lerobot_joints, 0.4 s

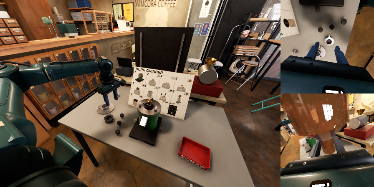R joints 89 69 -105 78 13 59 71, 553 -301 275, 41 91 1, 91 -41 0, 42. L joints 112 74 -112 104 95 -88 -66, 419 398 174, 0 1 -100, -100 9 0, 52. Torso joints 345. Base. Head 29 35. Camera 107 42 531, 72 39 -57, 48 -88 0
{"right_j1.pos": 88.7, "right_j2.pos": 69.2, "right_j3.pos": -104.6, "right_j4.pos": 77.6, "right_j5.pos": 13.3, "right_j6.pos": 59.3, "right_j7.pos": 71.5, "right_grip.pos": 38, "left_j1.pos": 112.3, "left_j2.pos": 74.4, "left_j3.pos": -112.3, "left_j4.pos": 104.3, "left_j5.pos": 95.1, "left_j6.pos": -88.0, "left_j7.pos": -66.2, "left_grip.pos": 47, "t1.pos": 345.3, "forward.pos": 0.0, "left.pos": 0.0, "turn_left.pos": 0.0, "pan.pos": 28.7, "tilt.pos": 34.7}

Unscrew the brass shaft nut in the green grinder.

{"right_j1.pos": 88.7, "right_j2.pos": 69.2, "right_j3.pos": -104.5, "right_j4.pos": 77.7, "right_j5.pos": 13.4, "right_j6.pos": 59.3, "right_j7.pos": 71.4, "right_grip.pos": 29, "left_j1.pos": 115.1, "left_j2.pos": 64.8, "left_j3.pos": -106.8, "left_j4.pos": 102.0, "left_j5.pos": 101.3, "left_j6.pos": -94.1, "left_j7.pos": -99.8, "left_grip.pos": 47, "t1.pos": 345.5, "forward.pos": 0.0, "left.pos": 0.0, "turn_left.pos": 0.0, "pan.pos": 28.6, "tilt.pos": 34.7}
